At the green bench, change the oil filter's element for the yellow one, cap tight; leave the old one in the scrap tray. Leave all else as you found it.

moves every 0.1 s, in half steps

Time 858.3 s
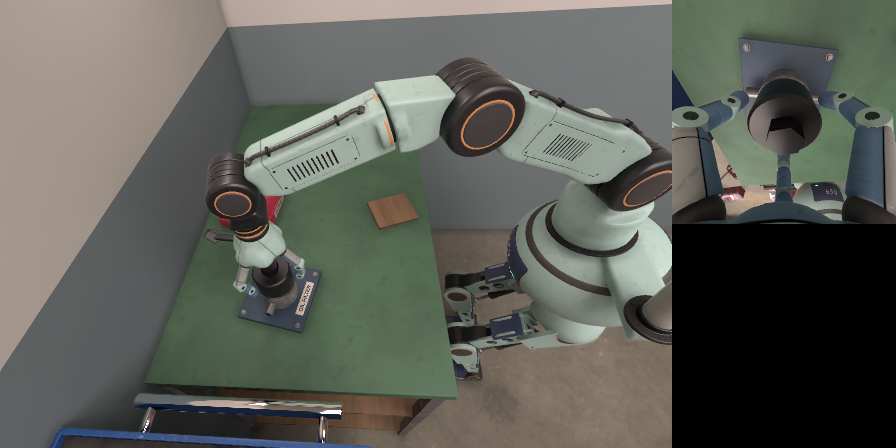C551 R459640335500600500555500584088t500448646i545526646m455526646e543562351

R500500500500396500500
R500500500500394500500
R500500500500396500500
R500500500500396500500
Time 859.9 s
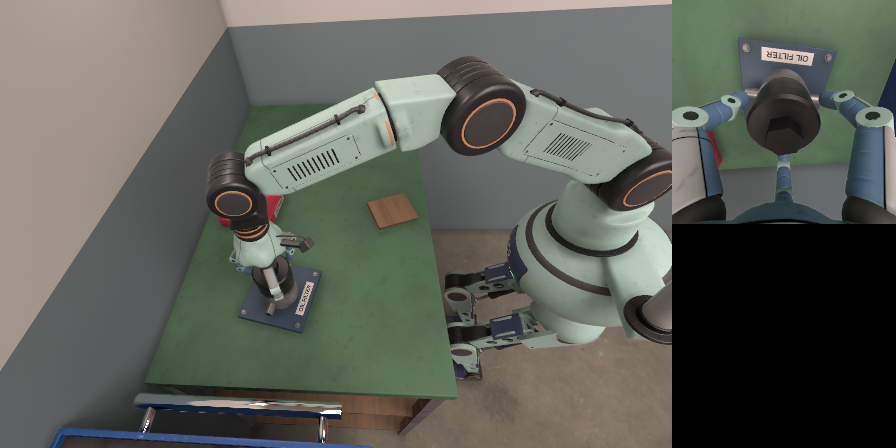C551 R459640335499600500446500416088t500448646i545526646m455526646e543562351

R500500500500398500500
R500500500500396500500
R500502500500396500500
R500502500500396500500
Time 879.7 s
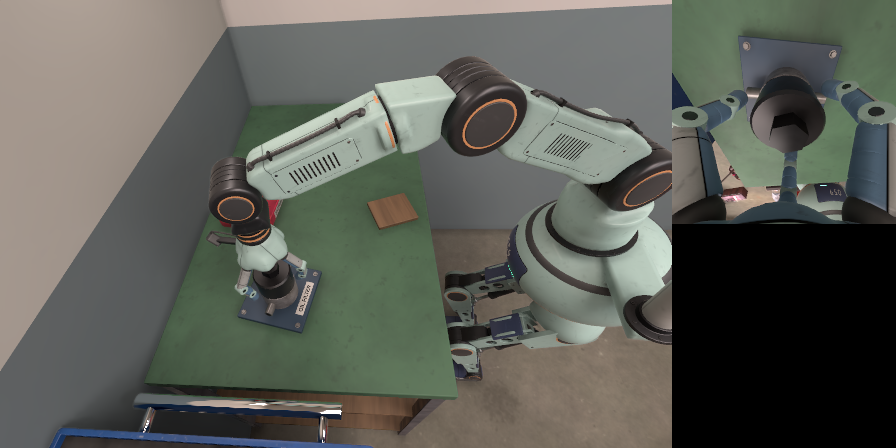C551 R460641334500600500564500577101t500443646i557524646m456535646e543561351

R502442499i495506500m492496500
R504416500501496502500
R510404502500492506500m499498500
R521422504502484514500
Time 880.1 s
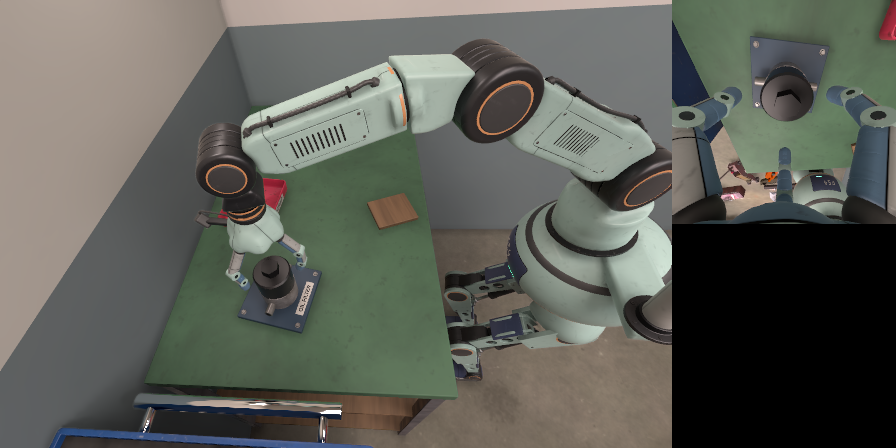C551 R461625334497600500562502579105t500440647i553530646m448531646e547554351

R535450505502476521500
R542464506501472523500
R542470508501472523500
R541472509503472523500
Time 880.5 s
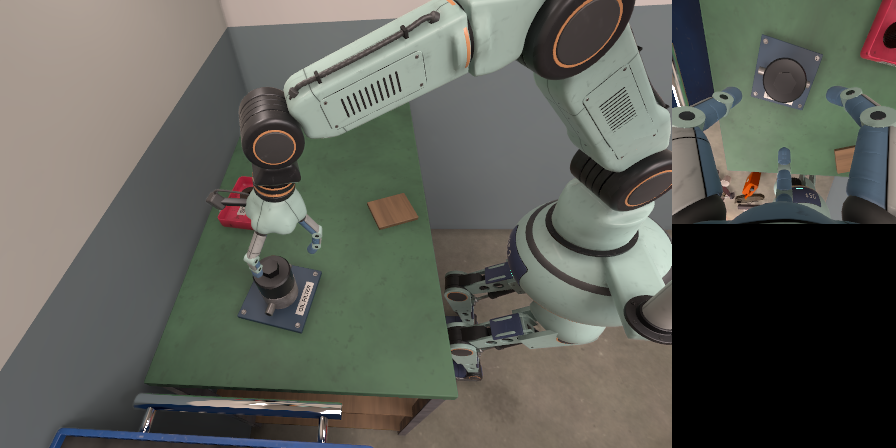C551 R469616335480598499544509589104t500440647i553530646m448531646e563535355

R540472507503472523500
R539472505501472523500
R538472508501472523500
R532478508501478519500
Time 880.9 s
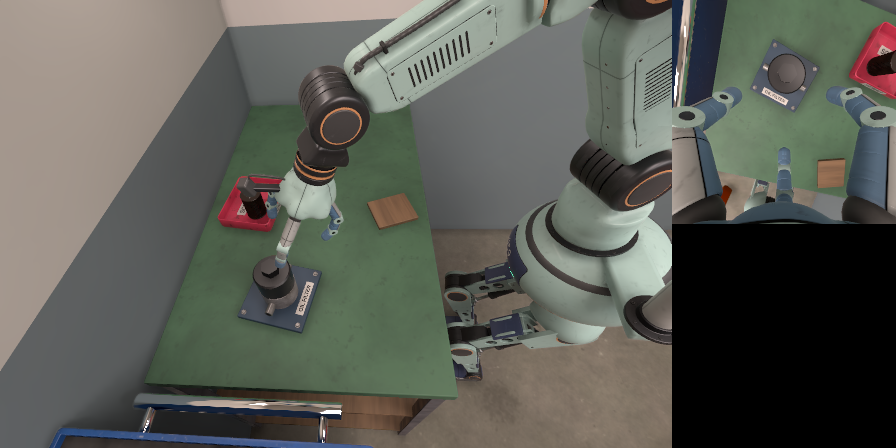C551 R477610337464593495522514597104t500440647i553530646m448531646e579523359

R523484503501484513500
R512492502500492506500
hold
hold
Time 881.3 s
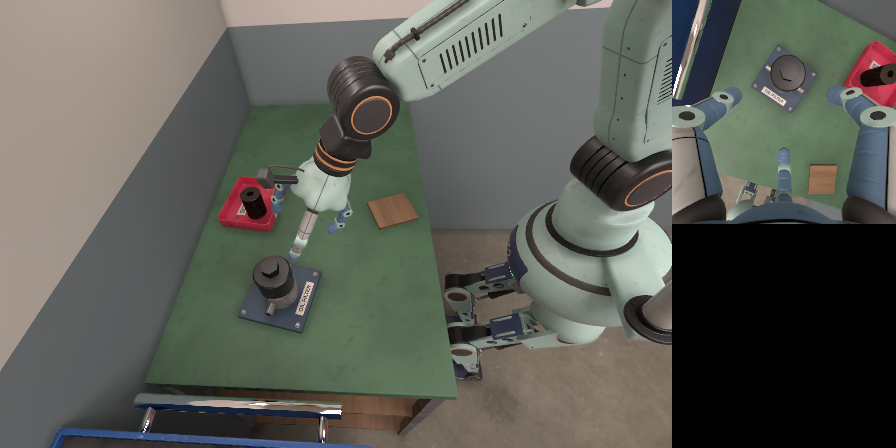C551 R480607337458590492514514598104t500440647i553530646m448531646e585520361

hold
hold
hold
hold
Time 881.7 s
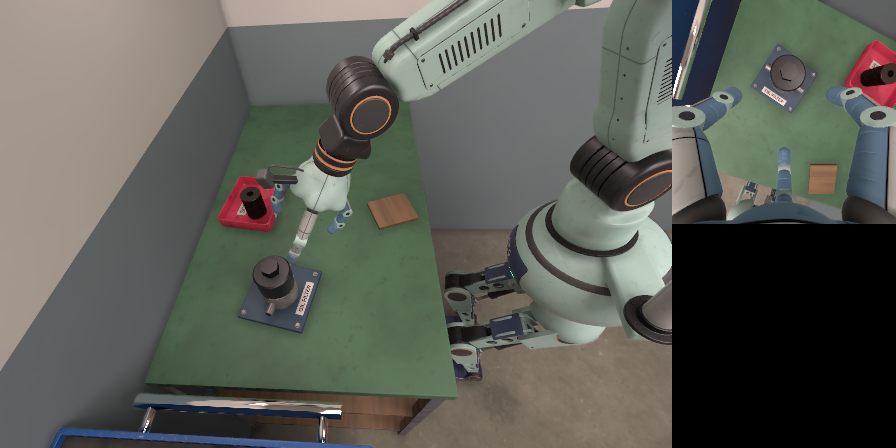C551 R480607337458591493514514598104t500440647i553530646m448531646e585520361

hold
hold
hold
hold
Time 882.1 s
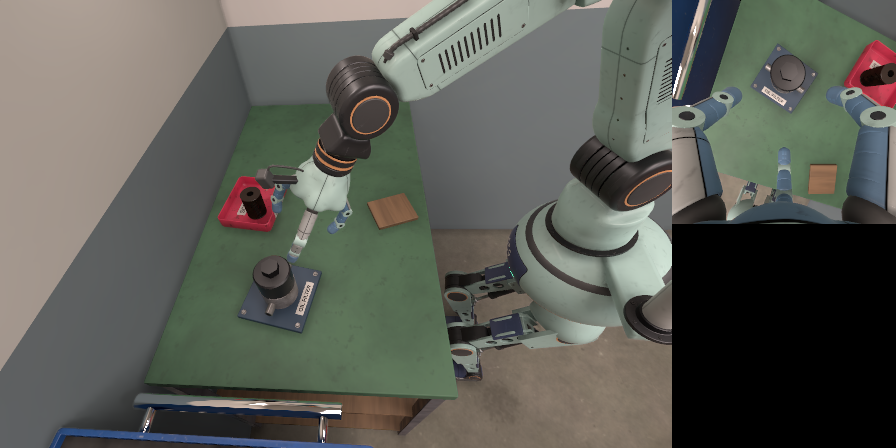C551 R480607337458591493514514598104t500440647i553530646m448531646e585520361

done
